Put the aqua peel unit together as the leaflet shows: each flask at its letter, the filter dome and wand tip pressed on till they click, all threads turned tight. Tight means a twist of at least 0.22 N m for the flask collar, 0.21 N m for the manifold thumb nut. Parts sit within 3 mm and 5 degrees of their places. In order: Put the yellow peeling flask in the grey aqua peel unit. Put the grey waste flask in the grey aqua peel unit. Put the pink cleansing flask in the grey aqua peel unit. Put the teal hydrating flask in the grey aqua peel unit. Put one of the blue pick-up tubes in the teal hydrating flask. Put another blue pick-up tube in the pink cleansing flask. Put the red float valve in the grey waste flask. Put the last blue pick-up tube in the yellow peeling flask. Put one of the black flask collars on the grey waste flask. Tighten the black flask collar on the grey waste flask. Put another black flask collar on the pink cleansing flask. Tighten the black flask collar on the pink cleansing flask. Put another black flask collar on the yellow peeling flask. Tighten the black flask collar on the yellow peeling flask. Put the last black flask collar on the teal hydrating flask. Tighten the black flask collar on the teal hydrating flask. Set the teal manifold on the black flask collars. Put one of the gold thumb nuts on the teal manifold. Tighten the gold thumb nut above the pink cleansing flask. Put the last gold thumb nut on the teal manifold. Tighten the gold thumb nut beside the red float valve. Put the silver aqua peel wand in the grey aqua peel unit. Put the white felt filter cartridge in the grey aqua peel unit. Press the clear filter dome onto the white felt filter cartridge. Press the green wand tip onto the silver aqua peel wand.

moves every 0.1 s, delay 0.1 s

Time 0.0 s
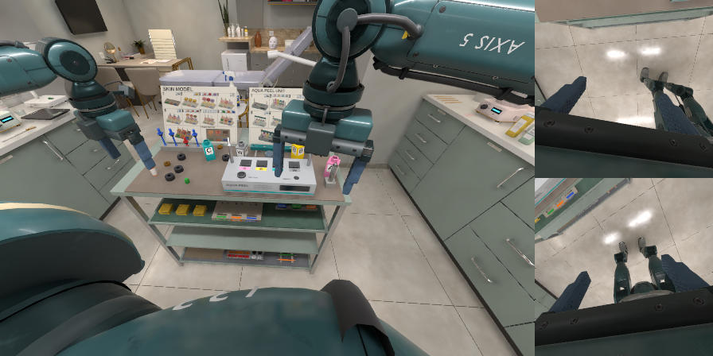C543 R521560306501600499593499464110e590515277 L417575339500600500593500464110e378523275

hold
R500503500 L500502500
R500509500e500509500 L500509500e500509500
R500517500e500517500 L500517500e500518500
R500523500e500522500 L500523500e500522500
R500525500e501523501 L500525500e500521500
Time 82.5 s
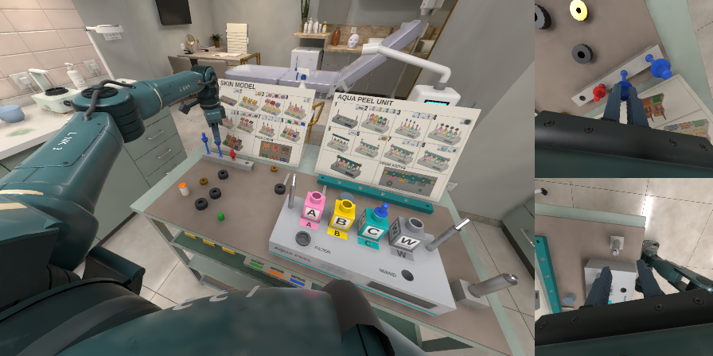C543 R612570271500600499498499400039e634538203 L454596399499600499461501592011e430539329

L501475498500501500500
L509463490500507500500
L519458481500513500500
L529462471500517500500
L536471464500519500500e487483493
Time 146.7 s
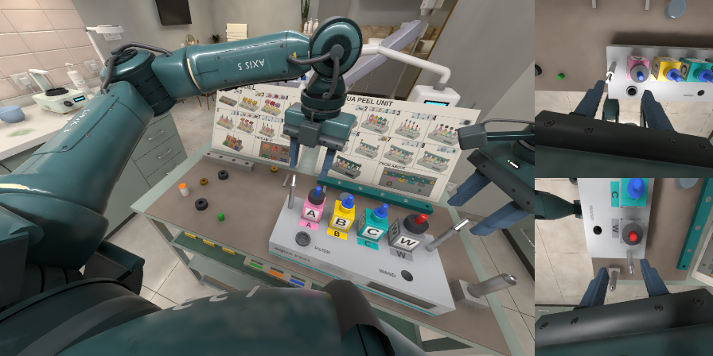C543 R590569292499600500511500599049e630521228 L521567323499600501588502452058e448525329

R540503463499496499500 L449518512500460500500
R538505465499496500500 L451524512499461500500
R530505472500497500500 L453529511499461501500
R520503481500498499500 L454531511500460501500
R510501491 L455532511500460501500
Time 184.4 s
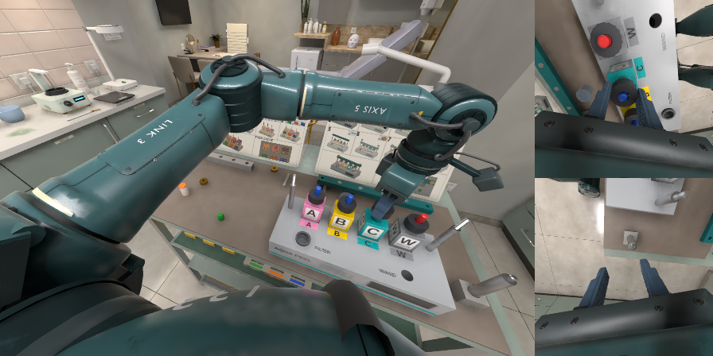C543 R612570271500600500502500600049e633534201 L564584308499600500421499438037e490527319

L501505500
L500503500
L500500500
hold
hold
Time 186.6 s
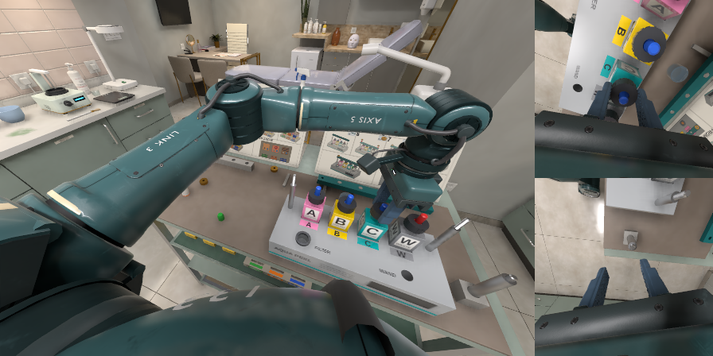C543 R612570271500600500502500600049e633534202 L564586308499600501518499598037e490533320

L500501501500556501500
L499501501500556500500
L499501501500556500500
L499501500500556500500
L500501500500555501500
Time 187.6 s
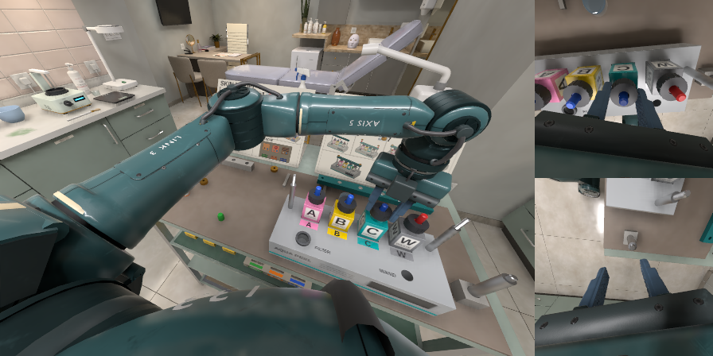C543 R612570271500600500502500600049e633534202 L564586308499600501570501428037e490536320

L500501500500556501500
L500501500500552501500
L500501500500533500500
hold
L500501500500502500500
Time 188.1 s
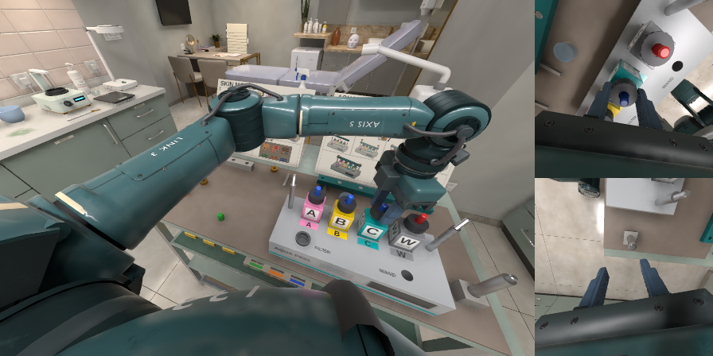C543 R612570271500600500502500600049e633534202 L564586308499600500498500400037e490537320

hold
hold
L500501500500500500510
hold
hold
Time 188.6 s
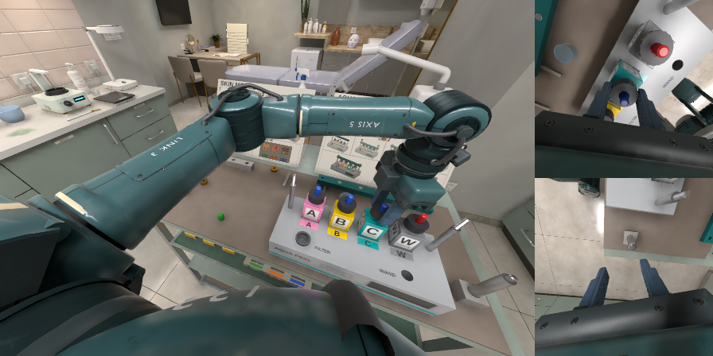C543 R612570271500600500502500600049e633534202 L564587307499600501496501400043e490537320

hold
L500500500500495500500
L500500500500475500500
L500500500500453500500
L500499500500442500500
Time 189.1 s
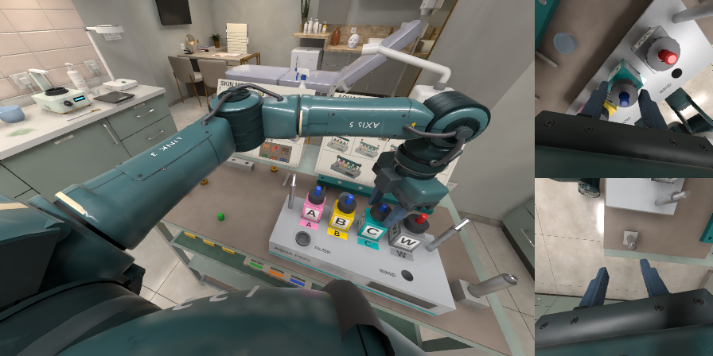C543 R612570271500600500502500600049e633534201 L564587307499600501521501402047e490537320

L500500500500440500500
L500500500500440500500
L500500500500440500500
L500499501500440500500
L500500501500440500500
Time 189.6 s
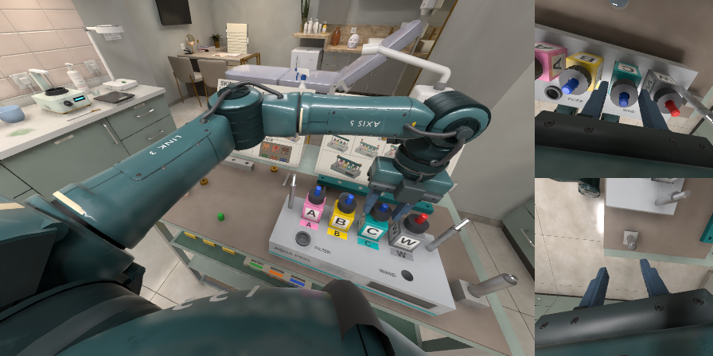C543 R612570271500600500502500600049e633534201 L564587307499600501597501476047e490536320

L500500500500440500500
L500500499500440500500
L500500500500440500500
L500500500500440500500
L500500500500440500500
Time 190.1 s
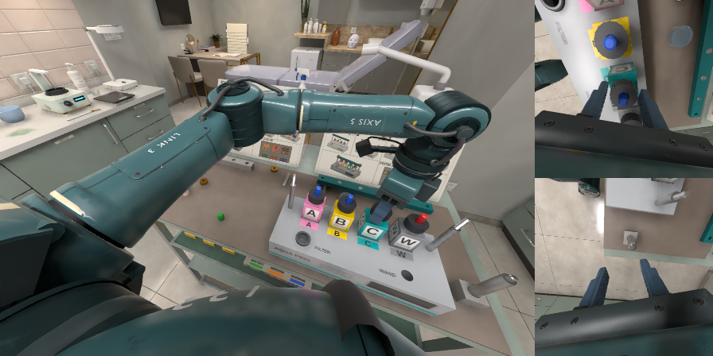C543 R612570271500600500502500600049e633534202 L564587308499600501572500569047e490534320

L500500500500440500500
L500499500500440500500
L500499500500440500500
L500500500500440500500
L500501500500440500500
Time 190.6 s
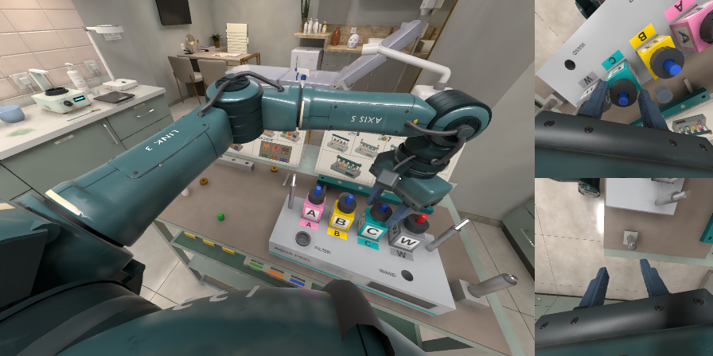C543 R612570271500600500502500600049e633534201 L564586308499600501459499591047e490533319

L500500500500440500500
L500499500500440500500
L500500500500440500500
L500500500500444500482
L500500500500465500500
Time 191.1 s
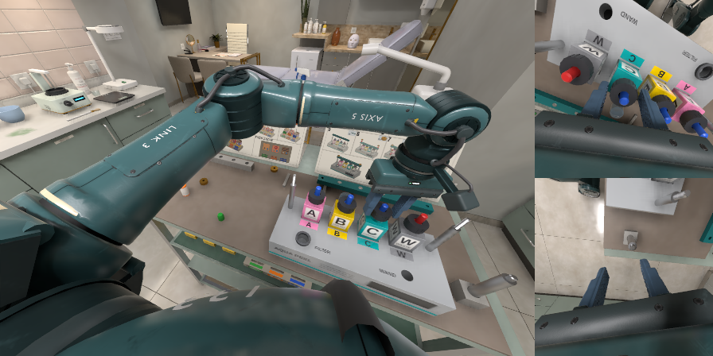C543 R612570271500600500502500600049e633534202 L564587308499600501400499503047e490530319

L500500500500487500500
hold
L500500500500504500500
L500500500500525500500
L500500500500548500490
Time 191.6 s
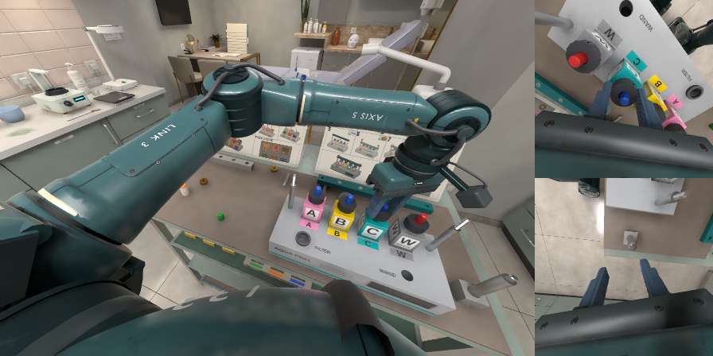C543 R612570271500600500502500600049e633534201 L564586308499600501401499488037e490529319

L500501500500558500500
L500501500500559500500
L500501500500560501500
L499501500500560500500
L499501500500560500500
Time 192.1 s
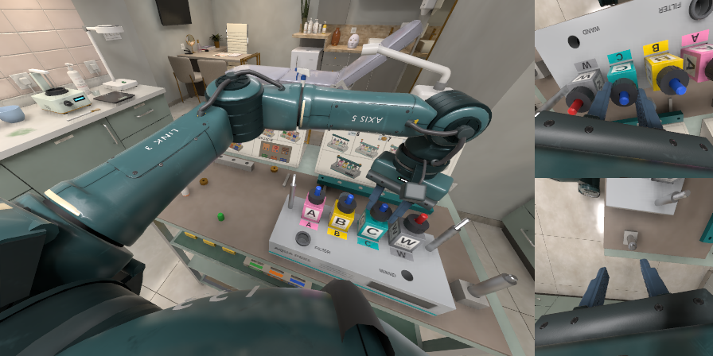C543 R612570271500600500502500600049e633534202 L564587308499600501443499582037e490532319

L499501500500560500500
L500501500500561500500
L500501500500561500500
L499501500500560500500
L499501501500560500500
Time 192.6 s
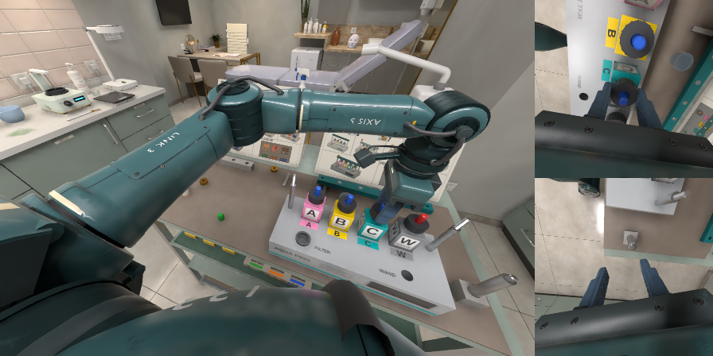C543 R612570271500600500502500600049e633534201 L564587307499600500549500587037e490534320

L500501501500560500500
L500501500500560500500
L500501500501560500500
L500501500501560500500
L500501501500560500500
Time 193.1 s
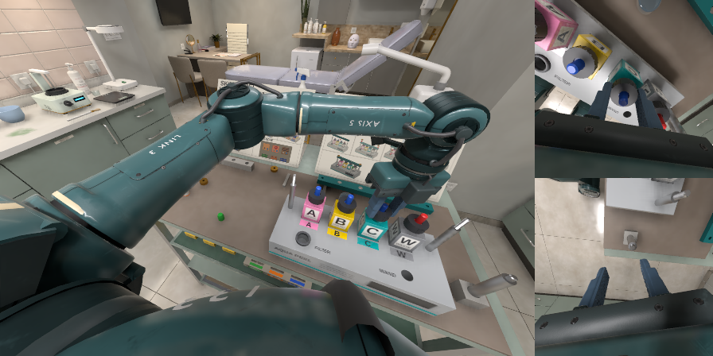C543 R612570271500600500502500600049e633534202 L564587307499600501600501494037e490536320

L500501501500561500500
L500501501500561500500
L500501500500560500500
L500501500500560500500
L500501500500556500500
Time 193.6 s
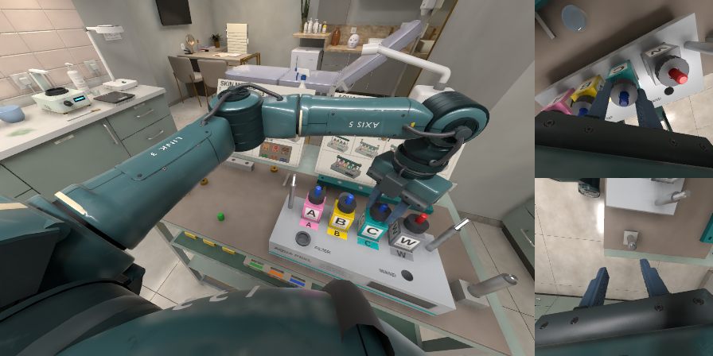C543 R612570271500600500502500600049e633534202 L564587308499600500538501408037e490537320

L500501500500535500500
L500501500500513500500
hold
hold
L500500500500500500510
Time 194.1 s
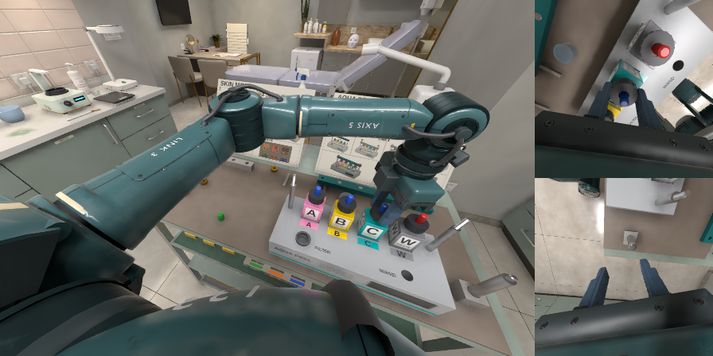C543 R612570271500600500502500600049e633534202 L564587308499600501496501400037e490537320

hold
hold
L500500500
L500500500500496500500
L500500500500475500500
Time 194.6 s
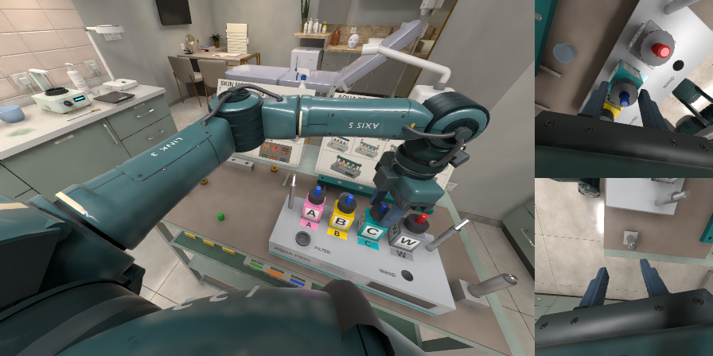C543 R612570271500600500502500600049e633534201 L564587308499600501497501400047e490537320

L500500500500452500500
L500500500500442500500
L500500500500440500500
L500500500500440500500
L500500500500440500500
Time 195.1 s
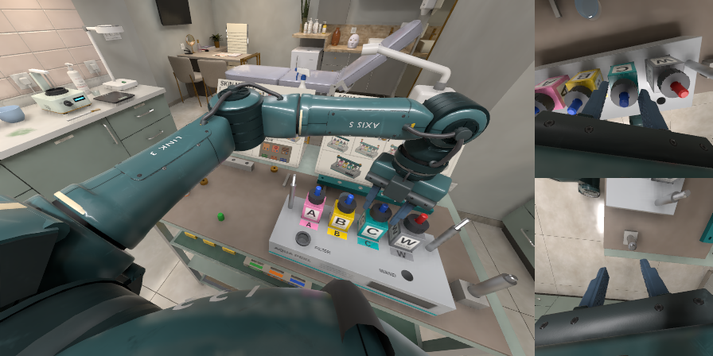C543 R612570271500600500502500600049e633534201 L564587308499600501577501436047e490537320

L500500500500440500500
L500500500500440500500
L500500500500440500500
L500500500500440500500
L500500500500440500500
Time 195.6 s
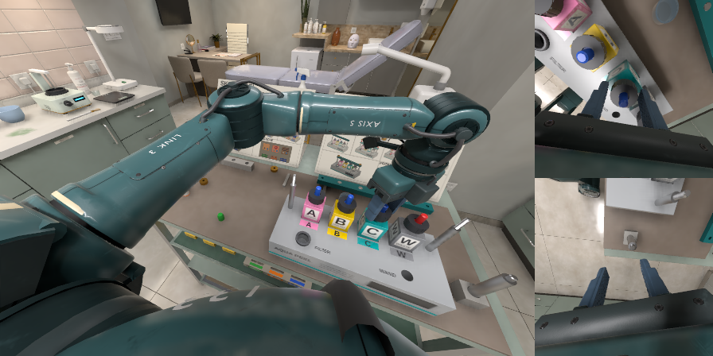C543 R612570271500600500502500600049e633534201 L564587308499600501591501542047e490535320

L500500500500440500500
L500500500500440500500
L500499500500440500500
L500499500500440500500
L500500500500440500500
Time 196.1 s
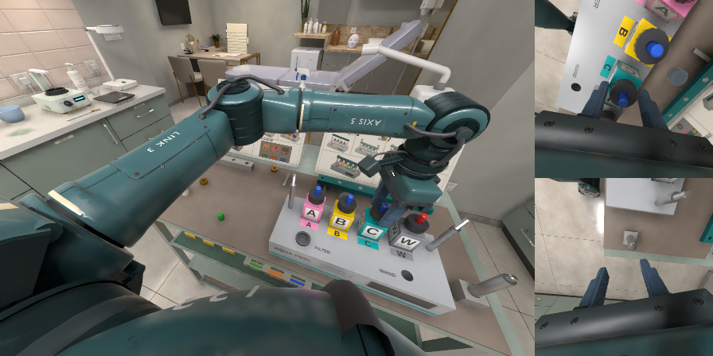C543 R612570271500600500502500600049e633534201 L564587308499600501502499600047e490534320

L500501500500440500500
L500500500500440500500
L500500500500440500500
L500500500500439500500
L500500500500439500500
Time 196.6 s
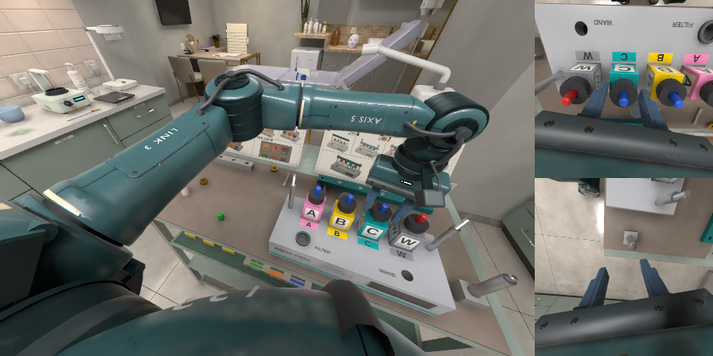C543 R612570271500600500502500600049e633534201 L564587308499600500411499545047e490532319

L500500500500444500482
L500500500500465501500
L500499500500487501500
hold
L500500500500505500500
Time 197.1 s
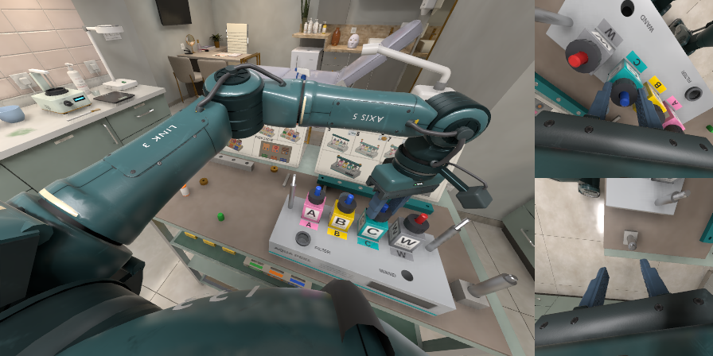C543 R612570271500600500502500600049e633534201 L564587308498600501402498481037e490530319

L500500500500525500500
L500500500500547500490
L500500500500558500500
L500500500500560500500
L499500500500560500500
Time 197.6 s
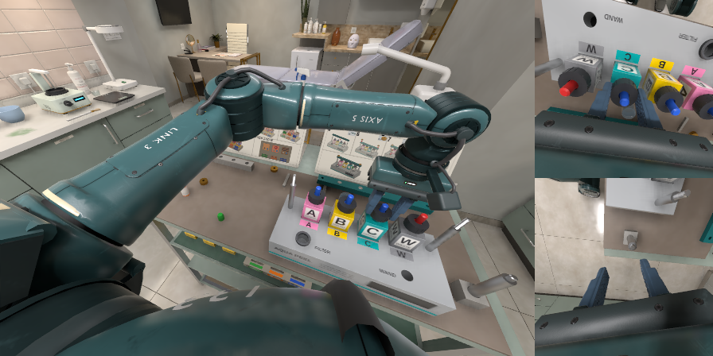C543 R612570271500600500502500600049e633534201 L564587308499600501408498539036e490531319

L499501500500561500500
L499501500500560500500
L500500500500560500500
L500500500500560500500
L500500500500560501500
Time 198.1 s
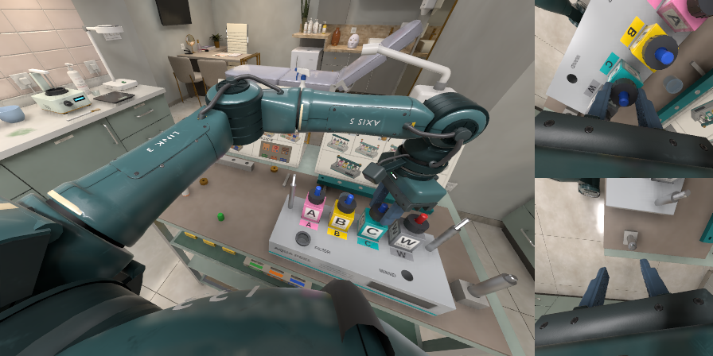C543 R612570271500600500502500600049e633534201 L564587308499600501506499600036e490534320

L500500500500560500500
L499500500500560500500
L499500500500561500500
L500500500500560500500
L500500500500560500500
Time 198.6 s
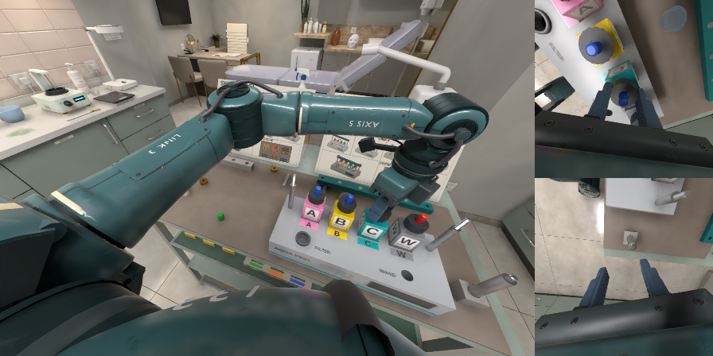C543 R612570271500600500502500600049e633534201 L564587307499600501593500538036e490535320

L500500500500560500500
L500500500500560500500
L500500500500560500500
L500500500500561500500
L500501500500561500500
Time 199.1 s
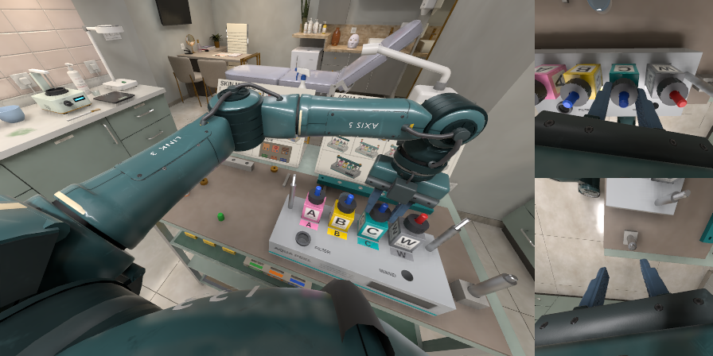C543 R612570271500600500502500600049e633534201 L564587308499600500574501433036e490537320

L500501500500560500500
L500500500500556500500
L500500500500535500500
L500500500500513500500
hold
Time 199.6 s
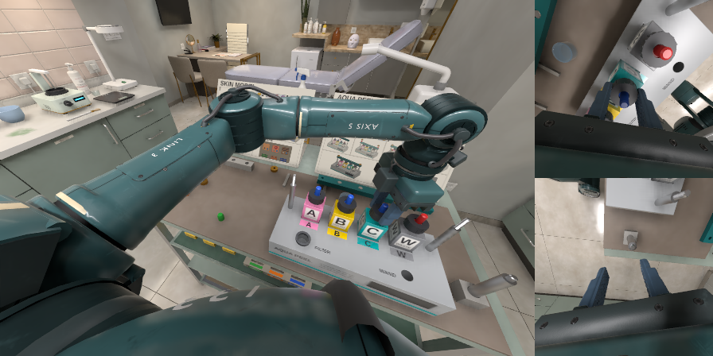C543 R612570271500600500502500600049e633534201 L564587308499600500498500400036e490538320

hold
L500500500500500500511
hold
hold
hold
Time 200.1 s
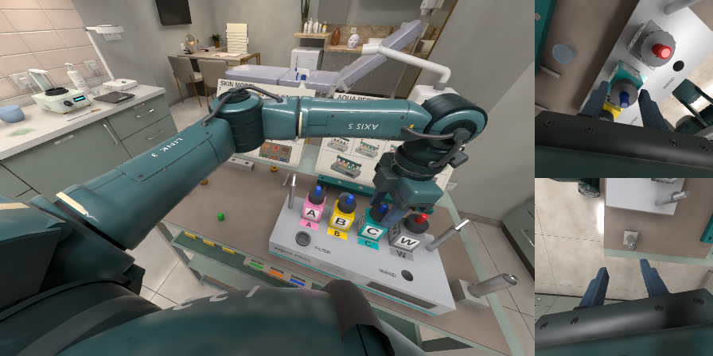C543 R612570271500600500502500600049e633534201 L564587308499600500496500400047e490538320

L500500500500496500500
L500500500500475500500
L500500500500453501500
L499500500500443501500
L500500500500441500500
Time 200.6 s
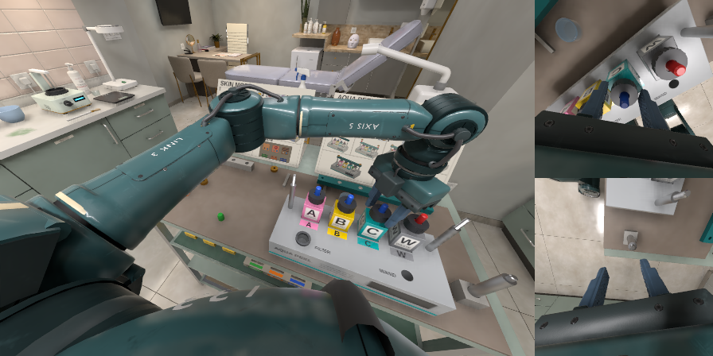C543 R612570271500600500502500600049e633534201 L564587308498600500541501409047e490537320

L500500500500440500500
L500500500500440500500
L500500500500440500500
L500500500500440500500
L500500500500440500500
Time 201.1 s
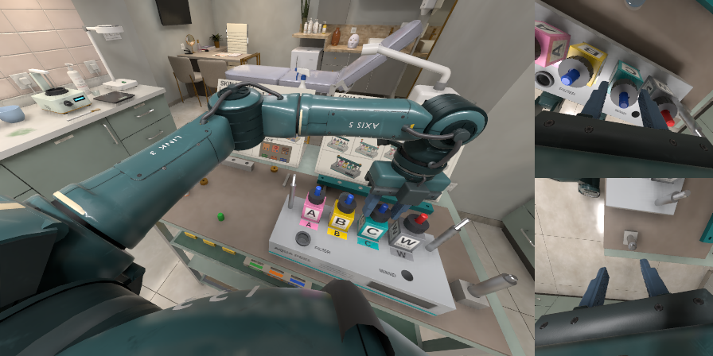C543 R612570271500600500502500600049e633534201 L564588307499600500599501486047e490536320

L500500500500441500500
L500500500500441500500
L500500500500440500500
L500500500500440500500
L500500500500440500500
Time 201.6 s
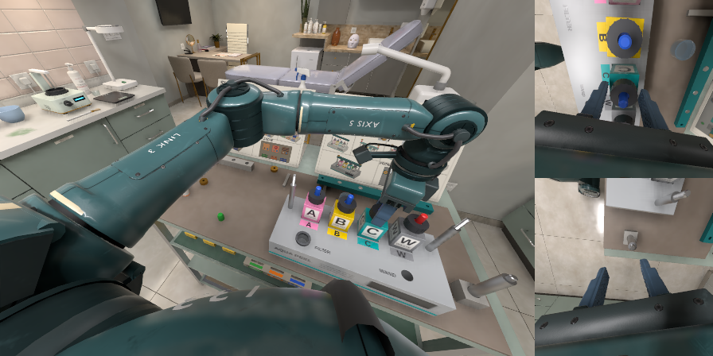C543 R612570271500600500502500600049e633534201 L564588308499600501547500588047e490535320

L500500500500441500500
L500500500500441500500
L500500500500440500500
L500500500500440500500
L500500500500441500500
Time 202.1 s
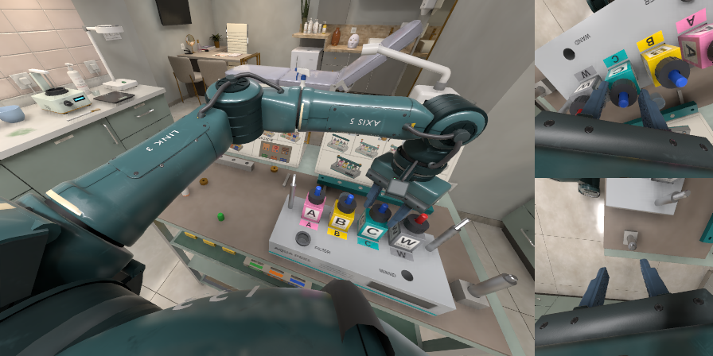C543 R612570271500600500502500600049e633534201 L564588308499600501451499587047e490533320

L500500500500445500482
L500500500500465500500
L500500500500487500500
hold
L500500500500504500500
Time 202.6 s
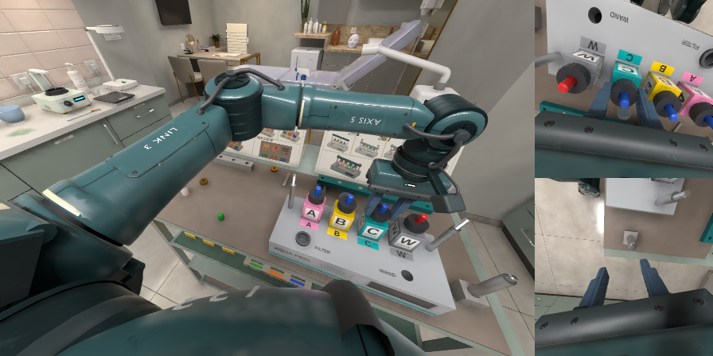C543 R612570271500600500502500600049e633534201 L564588308499600501404499529037e490531319

L500500500500524500500
L500500500500545500490
L500500500500555500500
L500500500500557500500
L500500500500557500500
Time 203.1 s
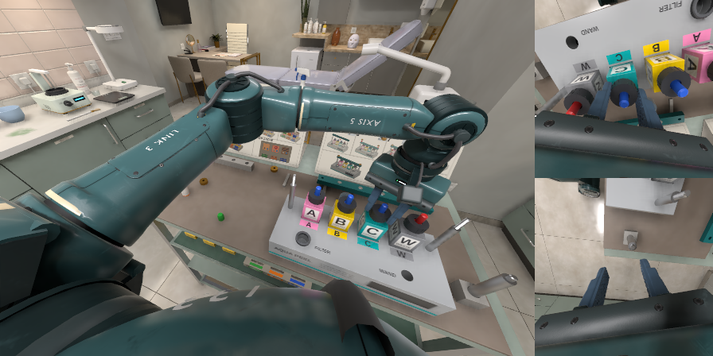C543 R612570271500600500502500600049e633534201 L564588308499600501443499582037e490533320

L500500500500557500500
L500500500500557500500
L499500500500557500500
L499500500500557500500
L500500500500557501500
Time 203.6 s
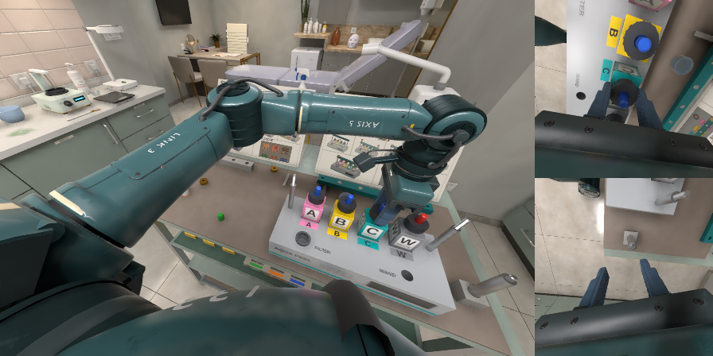C543 R612570271500600500502500600049e633534201 L564588307499600501534500594037e490535320

L500500500500557501500
L499500500500557500500
L499500500500557500500
L499501501500557500500
L500501501500557501500
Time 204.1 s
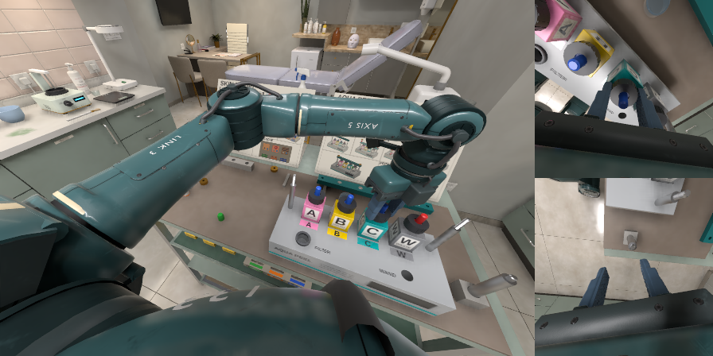C543 R612570271500600500502500600049e633534201 L564588307499600500600501506037e490536320

L500500500500556501500
L500500500501549500500
L499500500500541500500
L499500501500533500500
L500500501500526500500
